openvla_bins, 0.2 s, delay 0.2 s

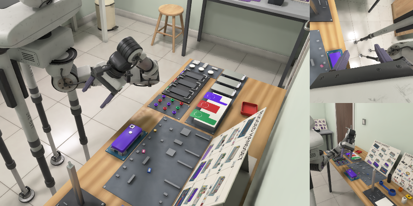R -215 -22 958, -60 67 44, -74 -67 1, 76. Base. Camera 870, 3 -76 -65

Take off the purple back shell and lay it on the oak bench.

142 157 146 129 148 107 176 128 128 128
